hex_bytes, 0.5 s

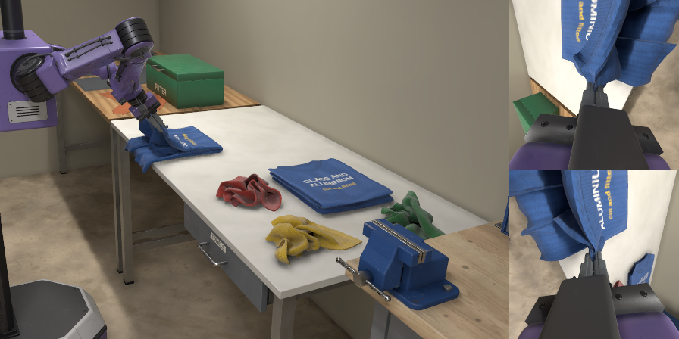R -301 624 1931, 53 81 27, 71 -59 38, 6. L -405 622 2125, 52 80 28, -71 59 -39, 6. Base. Camera 1546, 2 37 93, 100 -5 0

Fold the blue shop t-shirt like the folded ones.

8045D88905E980E810EDE800A2888EA2C7F8803EC6800800800
